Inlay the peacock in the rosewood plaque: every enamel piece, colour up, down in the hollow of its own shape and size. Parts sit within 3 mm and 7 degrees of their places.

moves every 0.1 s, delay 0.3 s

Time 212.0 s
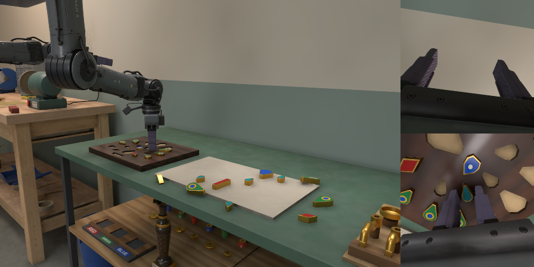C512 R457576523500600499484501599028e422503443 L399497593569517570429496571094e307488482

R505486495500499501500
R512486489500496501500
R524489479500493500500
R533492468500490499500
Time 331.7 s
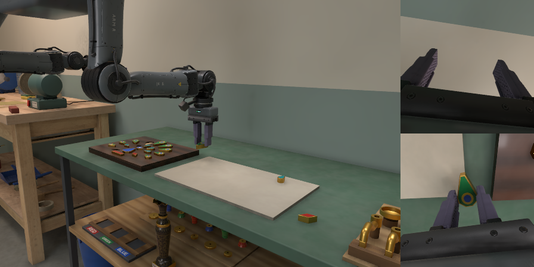C512 R501568511500600499418500557032e443511442 L411506601563517576424496564094e328496482

R453500538500492500500
R453501537500492501500
R453501536500492501500
R455502533500493500500
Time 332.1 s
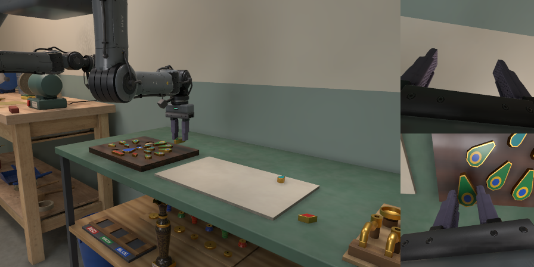C512 R480568529501600500411501546032e447511444 L411506601563517576424496564094e328496482

R459503529500494500500
R468503523501495501500
R477503517501496501500
R486503509500498500500
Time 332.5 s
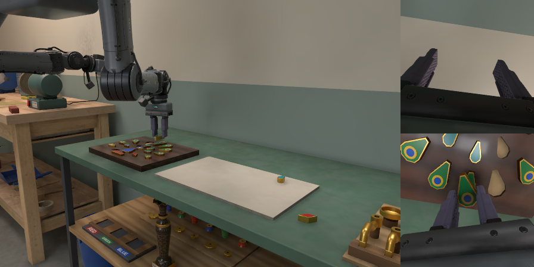C512 R460569545501600499407501536032e450511453 L411506601563517576424496564094e328496482

R494502504
hold
hold
R500499500
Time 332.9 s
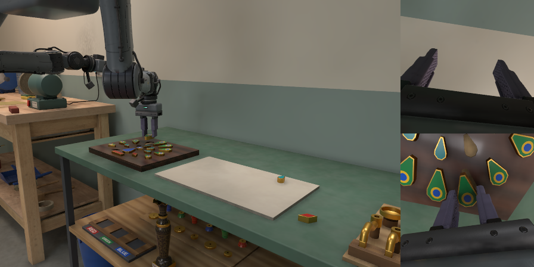C512 R451570551500600500405500531032e449511460 L411506601563517576424496564094e328496482

hold
R500500500
R500503500
R500506500
R500507500500499501500
R500507500
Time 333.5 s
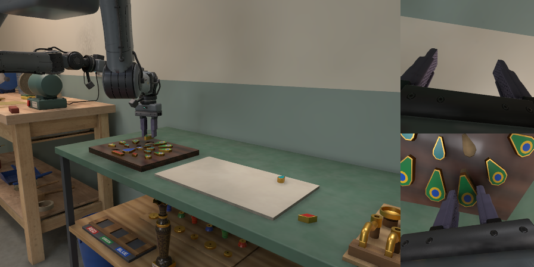C512 R451570551500600500405500532032e449510461 L411506601563517576424496565094e328496482

R500507500500500500500
R500506500
R500505500
R500504500
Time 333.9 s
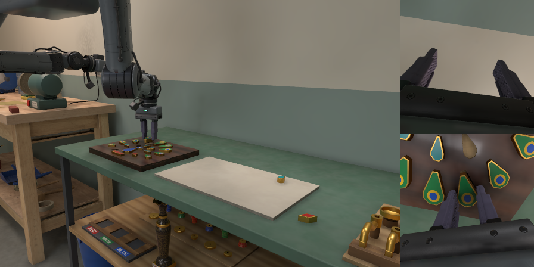C512 R451573551499600500405499531032e448510461 L411506601563517576424496565094e328496482

R500502501
hold
hold
R500501500500500500510
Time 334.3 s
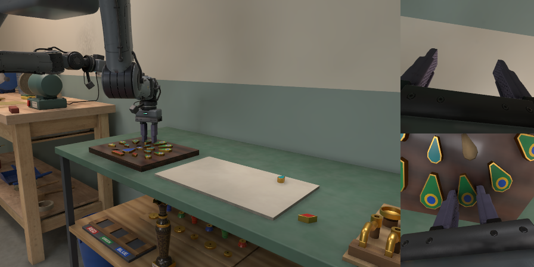C512 R451576551500600500405500531032e448510461 L411506601563517576424496565094e328496482

R500501500500500500507
hold
hold
hold
hold
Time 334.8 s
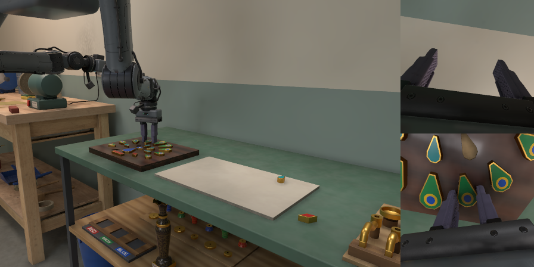C512 R451576551500600500405500531033e448510461 L411506601563517576424496565094e328496482

R500497500
R500491500
R502487498
R507485496500501500500
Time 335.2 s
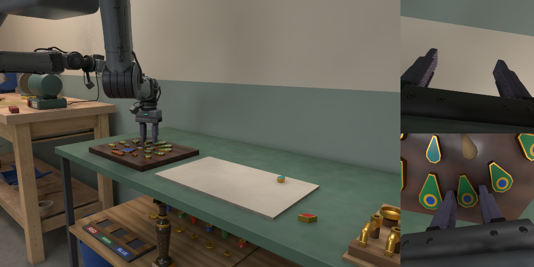C512 R451576551500600500405500531039e448510461 L411506601563517576424496565094e328496482

R517486490500503500500
R531489481500505500500
R542493474500507500500
R547497469499508500500
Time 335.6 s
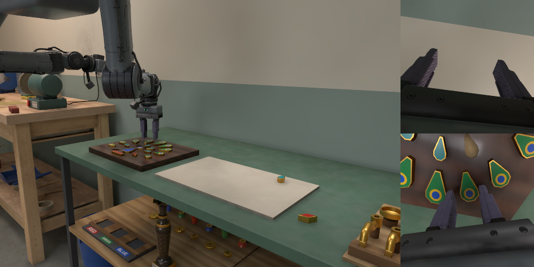C512 R452571551500600500405499532039e448511460 L411506601563517576424496565094e328496482

R549500467499508499500
R549500466500508499500
R547500465500508500500
R546500463500508500500
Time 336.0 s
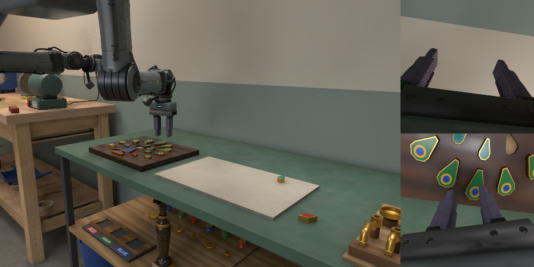C512 R472567538499600500409499542039e448511449 L411506601563517576424496565094e328496482

R545500462500509499500
R544500460500509499500
R543500459499508500500
R541500458499508500500
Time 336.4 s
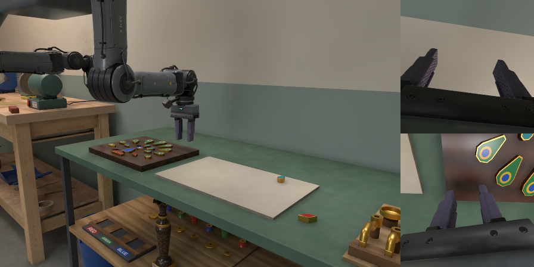C512 R490568523499600500415499552039e445511444 L411506601563517576424496565094e328496482

R540500457500508499500
R538500455500508499500
R537500454500508500500
R536500453499508500500
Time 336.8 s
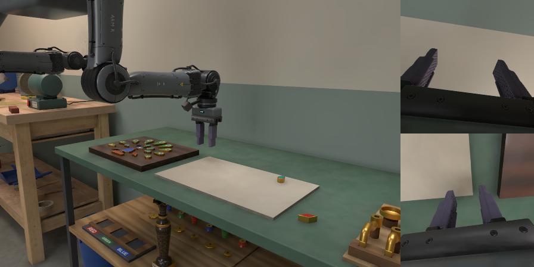C512 R509567504499600500422499563039e442511444 L411506601563517576424496565094e328496482

R535500452499508499500
R533500450500508499500
R531499450500509500500
R529500449499509500500
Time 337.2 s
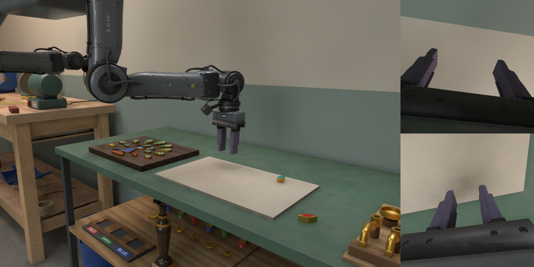C512 R525568483499600500431499572039e442511447 L411506601563517576424496565094e328496482

R528500447499508499500
R526499446499508499500
R524499446500508500500
R523500446500508500500
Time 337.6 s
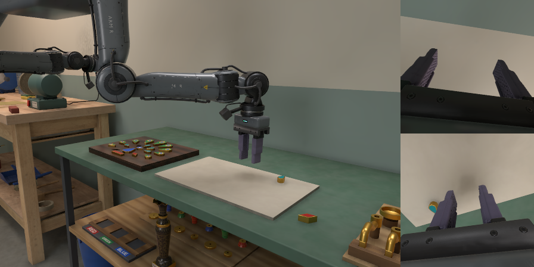C512 R539568460500600500441499581039e449511449 L411506601563517576424496565094e328496482

R521501445499508500500
R519502444499508500500
R516504445500508500500
R514506448500508500500
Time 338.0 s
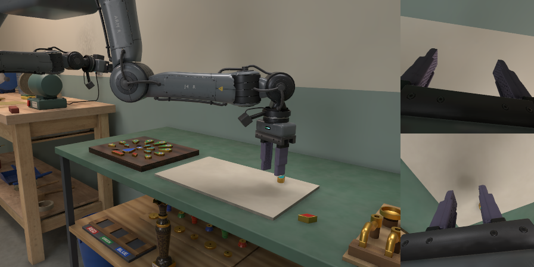C512 R549568436500600501451499587039e460511448 L411506601563517576424496565094e328496482

R511507457499507499500
R508508467499505499500
R504508479
R502505489500501500500
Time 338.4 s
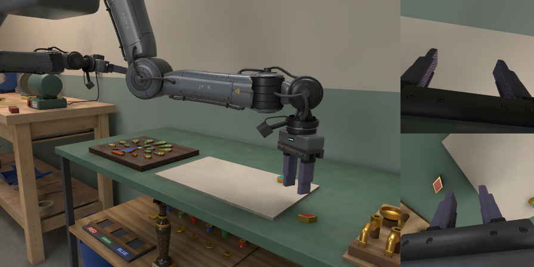C512 R556570411499600501463499593039e472508441 L411506601563517576424496565094e328496482

R501503495
hold
hold
hold
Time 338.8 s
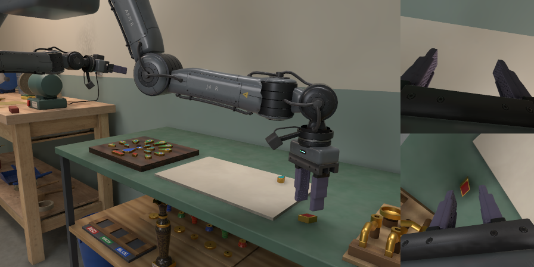C512 R559573400500600501467499595039e476505436 L411506601563517576424496565094e328496482

R499504500499501500489
R499509500
R499512500
R499513500
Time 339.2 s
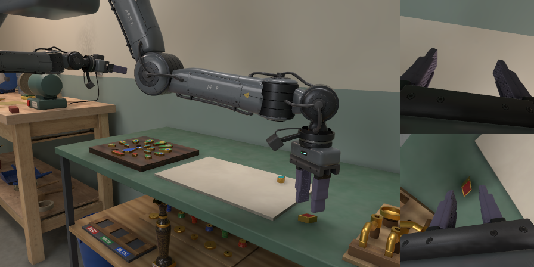C512 R559573400500600500468500595039e477505436 L411506601563517576424496565094e328496482

R500510500
R500506500
R500503500
R500501500
